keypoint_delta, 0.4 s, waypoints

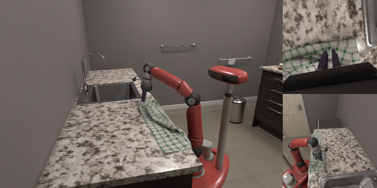R -1 453 1187, -20 98 -2, -17 -1 99, 14. Camera 1415, -1 33 94, 100 3 0

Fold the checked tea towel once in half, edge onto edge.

R524481435533506481469495512
